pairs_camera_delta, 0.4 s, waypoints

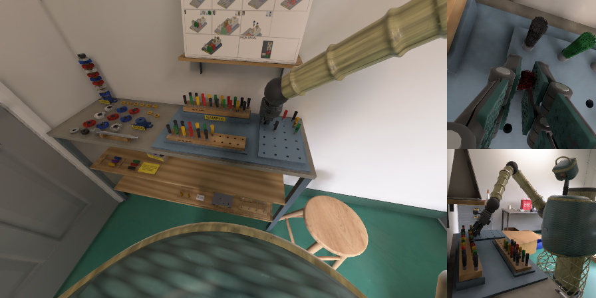R 205 -148 717, 11 18 98, 98 15 -14, 13. Base. Camera 485, 0 -68 -73

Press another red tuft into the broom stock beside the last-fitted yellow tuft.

position x=-16 y=-18 z=-31 rotation rx=+0.0 ry=+0.0 rz=-0.1 grip=-13 | base forward=+0 left=+0 turn_left=+0.0
